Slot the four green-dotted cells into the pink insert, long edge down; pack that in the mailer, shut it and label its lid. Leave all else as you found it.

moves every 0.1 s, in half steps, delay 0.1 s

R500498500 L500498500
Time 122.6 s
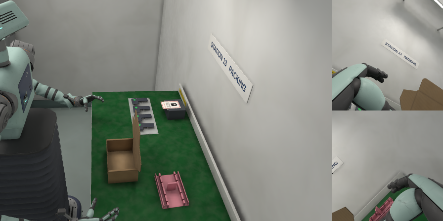C536 R470745422542494591591497458081t513490603i518589604m503590605e369713387 L428741577555496416425543449081t513510603i518411604m503411605e323724599

R500504500 L500504500e502500510
R500518502e508508490 L500518500e505506523
R500534502e515516484 L500536502e509518529
R500546502e515526486 L500546502e511526528
R500548502e514530491 L500548502e512528526
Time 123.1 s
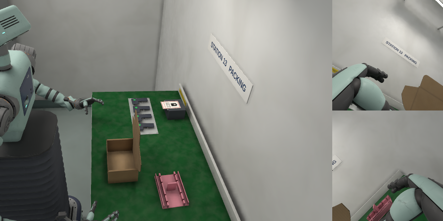C536 R470751422542494591591497458081t513490603i518589604m503590605e371715386 L428747577555496416425542449081t513510603i518411604m503411605e324726603

R500542500e512528489 L500542502e512526524
R500528500e509522488 L500530500e508522525
R500512500e507510486 L500514500e506512525
Re504500491 Le504500518
R498494500 L498496500
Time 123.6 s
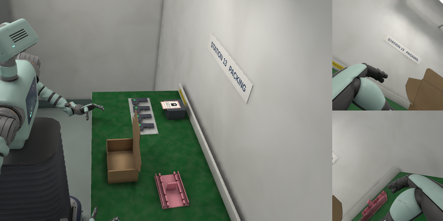C536 R470760422542494591591497458081t513490603i518589604m503590605e374722383 L429756577555496416425542449081t513510603i518411604m503411605e327732610

hold
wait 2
Rm500499500
Ri498500500m500484499
Ri496500500m500463488
Ri496500500m501452468
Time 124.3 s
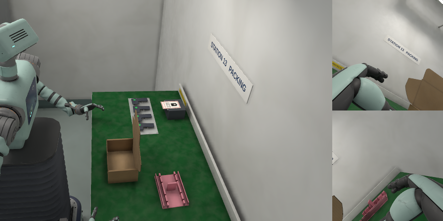C536 R470759422542494591591497458081t513490603i518589604m503587605e374721382 L429756577555496416425542449081t513510603i518411604m503411605e327732611

Ri497500500m502462462
Rm502482471
hold
Rm500498494
Rm500499496
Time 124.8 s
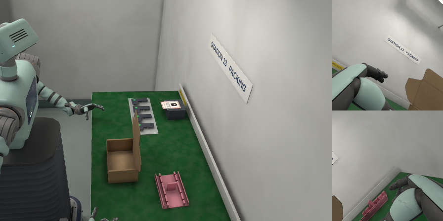C536 R470759422542494591591497458061t513489603i513589604m505537567e374721382 L429756577555496416425542449081t513510603i518411604m503411605e327732611

Rm500500497 B505498502
B515493508
L504498499 B525489513
B526489514
B516493508
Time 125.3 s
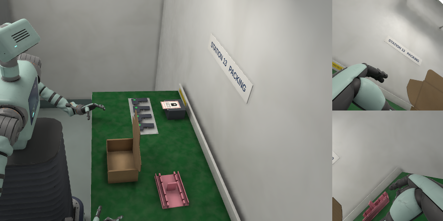C536 R476759423540494591592496460061t513489603i513589604m505537563e383721381 L432755577556496418426543447081t513510603i518411604m503411605e331732609

hold
hold
hold
hold
hold
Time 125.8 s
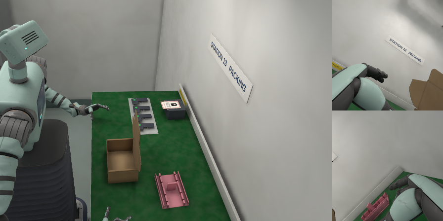C536 R482759424539494592592496461061t513489603i513589604m505537563e389721380 L435755577557496418427543447081t513510603i518411604m503411605e333732607

hold
hold
hold
hold
R498496500
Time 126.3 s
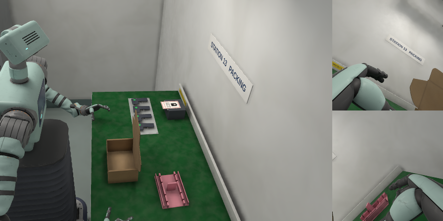C536 R484760423539494592592497461061t513489603i513589604m505537563e389721380 L437755577557496418427542447081t513510603i518411604m503411605e334732607

R510498500496502501500
R533502502490506500500
R558504503482510499500
R580504505474516503500e545512514
R601502507467518506500e558512517
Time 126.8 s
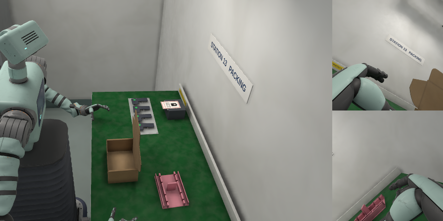C536 R490761424542501591590494458061t513489603i513589604m505537563e393723382 L436755577557496418427542447081t513510603i518411604m503411605e334732607

R616498510459518510500e570514525
R625492517458516514500e581512531
R626484529457510520500e589506538
R618476543456500525500e597500547
R603462558457490529500e598492553
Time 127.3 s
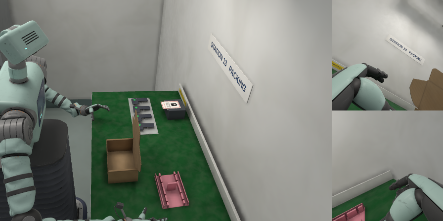C536 R523761427552536577585486449061t513489603i513589604m505537563e414725389 L436756577558496418427542447081t513510603i518411604m503411605e334732607

R587448569459482528500e598484556
R564434581462470526500e594472557
R541424588466460523500e588462556
R520416586469454520500e579454552
R505414580472452515500e571450550
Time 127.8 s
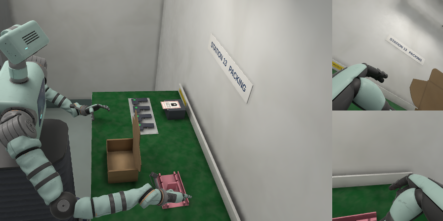C536 R543748447523572566596493475061t513489603i513589604m505537563e440719404 L437755577558496418427542447081t513510603i518411604m503411605e334732607

R493418571475452509500e557452544
R487426558480456504500e546456538
R486440541484464503500e534464530
R489458527490474502500e523474522
R492476514496486501500e513488514
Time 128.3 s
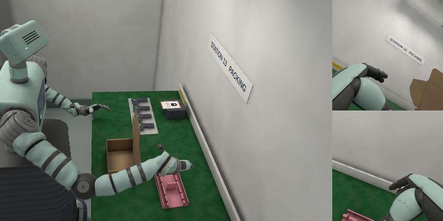C536 R542729464492586551599499517061t513489603i513589604m505537563e454707415 L436756577557496418427542447081t513510603i518411604m503411605e334732607

hold
hold
hold
hold
R498496498
R496494499
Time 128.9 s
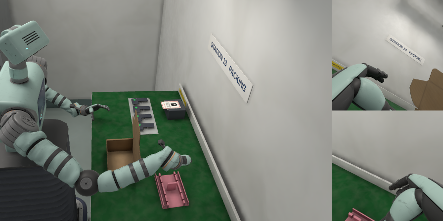C536 R541726466488586549597500523061t513489603i513589604m505537563e456705416 L436755577557496418427542447081t513510603i518411604m503411605e334732607

hold
hold
R498510498t500501500i500499500
R498526498t500506501i499494501
R498550498t500511501i500489501
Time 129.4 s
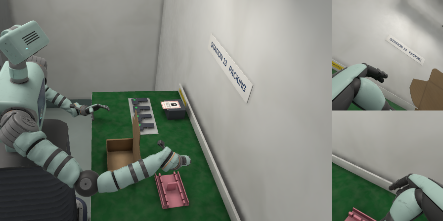C536 R541728466488586549597500523060t513490603i513588604m505537563e455706416 L436755577557496418427542447081t513510603i518411604m503411605e334732607

R498570500t500515501i500485501
R497578507t500509501i500491501m500500499
R496580509498500498500t500501500i500498500m500500499
R493574516t500503500i500498500m500499500
R492562522t500510500i500491500m500500499
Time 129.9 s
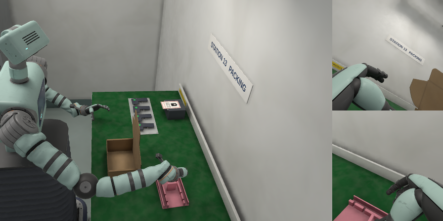C536 R540748468488587548597500523041t513502605i513575606m505537562e453714419 L437755577557496418427542447081t513510603i518411604m503411605e334732607

R494544520t501522498i501479498m500500498
R494528511t500501500i499500500m500501500
R497512507i500506500m500500501
Rt499490500
R498496498
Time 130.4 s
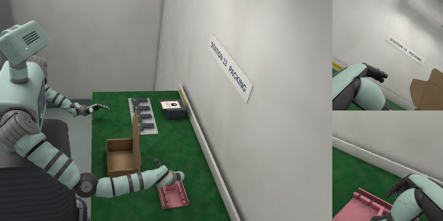C536 R539758471488587548597500523031t513509605i513570606m505537562e452718424 L436755577557496418427542447081t513510603i518411604m503411605e334732607

hold
R498498498
R498506498
R495514497502500500500
R495524497
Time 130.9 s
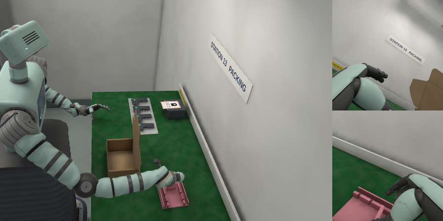C536 R539759471489587548597500523035t513506604i513572605m505537562e451719424 L436755577557496418427542447081t513510603i518411604m503411605e334732607

R496530499
R496528501
R498518498
R498508498
hold
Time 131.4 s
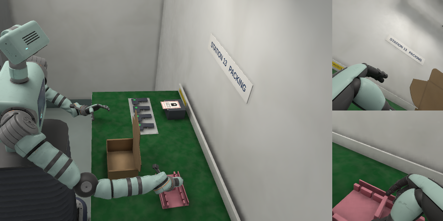C536 R539766471489587549597500523035t513506604i513572605m505537562e451721426 L436756577557496418427542447081t513510603i518411604m503411605e334732607

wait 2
Rt500506500i500496500
hold
Rt500506500i500496500
Rt500505500i500495500
Rt500499500i500495500
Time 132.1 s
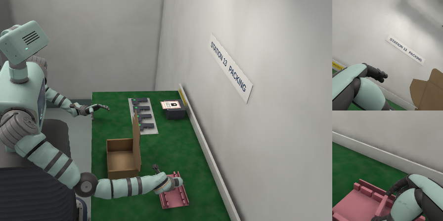C536 R539766471489587549597500523029t513511604i513568605m505537562e451721426 L436755577557496418427542447081t513510603i518411604m503411605e334732607

Ri500495500
Rt500503500i500497500
Rt501511499i501492499m500500498
Rt501518497i501487497m500500497
Rt501518497i501485497
Rt501519497i501483497m500500497
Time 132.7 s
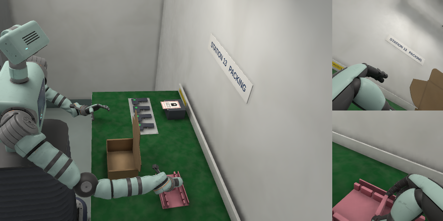C536 R539766471489587549597500523025t513513604i513564605m505537560e451721426 L436755577557496418427542447081t513510603i518411604m503411605e334732607

Rt501518497m500500497
hold
Ri502483496m500500497
hold
R498490500
R498478500m500500498
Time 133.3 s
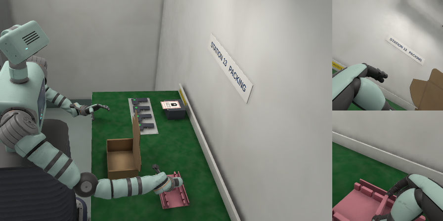C536 R539766471489587549597500523024t512513604i513564605m505537555e451721426 L436756577557496418427542447081t513510603i518411604m503411605e334732607

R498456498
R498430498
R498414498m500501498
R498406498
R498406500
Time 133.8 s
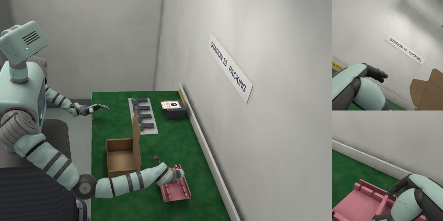C536 R539751471489587549597500523025t512513604i513564605m505537553e451718421 L436755577557496418427542447081t513510603i518411604m503411605e334732607

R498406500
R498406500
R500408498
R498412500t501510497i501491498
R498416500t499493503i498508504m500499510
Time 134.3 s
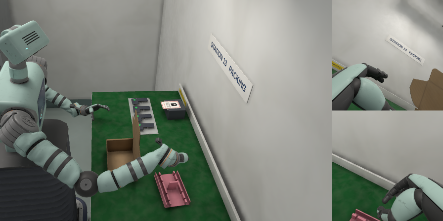C536 R539726471489587549597500523001t514530602i514548602m505538552e455708417 L436755577557496418427542447081t513510603i518411604m503411605e334732607

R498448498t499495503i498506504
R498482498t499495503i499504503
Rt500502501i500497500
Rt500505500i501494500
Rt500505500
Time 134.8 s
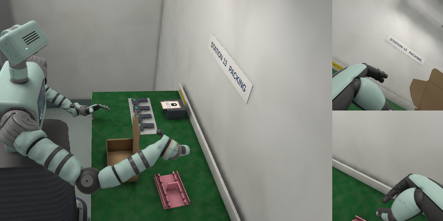C536 R539717471489587549597500523004t513527604i513551605m505537562e457702416 L436756577557496418427542447081t513510603i518411604m503411605e334732607

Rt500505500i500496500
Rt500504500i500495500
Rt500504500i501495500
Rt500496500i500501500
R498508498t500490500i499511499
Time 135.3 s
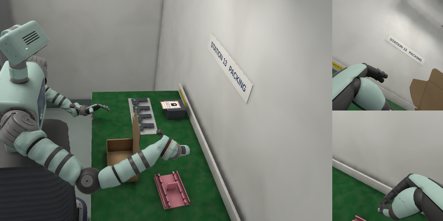C536 R539717471489587549597500523000t513533604i514545606m505537562e457702416 L436755577557496418427542447081t513510603i518411604m503411605e334732607

R499522494500498500500t500484500i499515499
R502544491t500482500i499520499
R502566489500496500500t500481500i500520500
R503582485500494500500i500514500
R503588485500496500500
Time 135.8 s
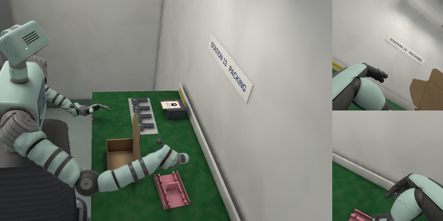C536 R540729469487587548597500526028t513512605i513567606m505537562e455707417 L436756577557496418427542447081t513510603i518411604m503411605e334732607

R500586492500496500500
R498580500t500499500
R496568511
R491558518
R491542516
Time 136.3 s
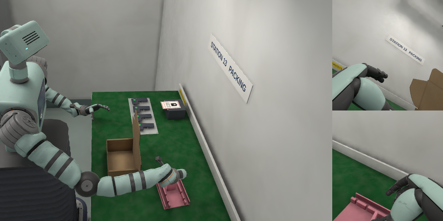C536 R540752469485586548596500529035t513506605i513572605m505537562e453715422 L436755577557496418427542447081t513510603i518411604m503411605e334732607

R494524513
R497510507
hold
R498498498500498500500
R498496498
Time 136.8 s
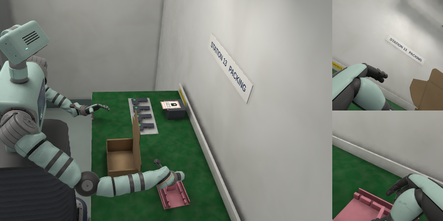C536 R539757472486586548596500528035t513506605i513572605m505537562e452718425 L436756577557496418427542447081t513510603i518411604m503411605e334732607

hold
hold
hold
R498506498
R498516498
R498526498500502498500
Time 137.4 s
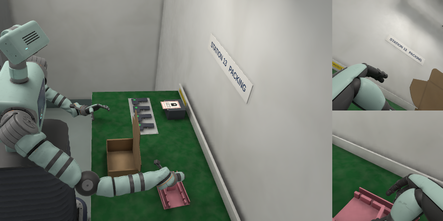C536 R539759471485586548596500529035t513506605i513572605m505537562e453718425 L436755577557496418427542447081t513510603i518411604m503411605e334732607

R497530496
R497528496
R498520500
R498508500
R498500498498500500500
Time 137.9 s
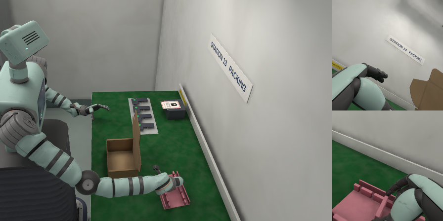C536 R539766471486587548596499528035t513506605i513572605m505537562e452720428 L436755577557496418427542447081t513510603i518411604m503411605e334732607

hold
hold
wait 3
R498494500
hold
hold
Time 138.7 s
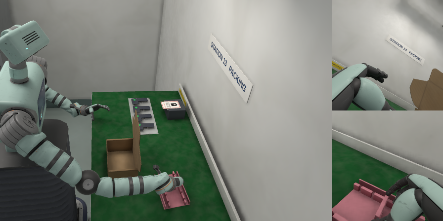C536 R539766471486587547596500528035t513506605i513572605m505537562e452720428 L436756577557496418427542447081t513510603i518411604m503411605e334732607

hold
Rt500505500i500495500
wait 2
Rt500504500i500495500
Rt500499500i500495500
Ri500495500
